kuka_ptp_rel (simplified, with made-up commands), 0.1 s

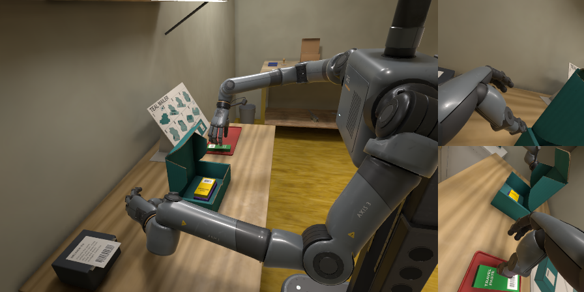R joints 34 70 -40 92 107 -64 -63, 555 -309 973, 2 -2 -100, 20 98 -2, 63, tips 17 7 124, 27 86 125, 6 86 125, -16 87 121. L joints 20 22 -5 81 85 -43 4, 681 148 994, 13 -90 -41, -98 -6 -19, 75, tips 17 -1 124, 28 -92 125, 6 -92 124, -17 -93 121. Torso joints 766. Base. Camera 317 686 1506, 22 -85 -49, -97 -22 -4

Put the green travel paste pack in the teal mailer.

R: PTP_REL {A1 2.58, A2 -2.77, A3 -0.20, A4 -6.84, A5 0.61, A6 -5.10, A7 -6.67}
R: GRIP(63.1)
L: GRIP(75.0)
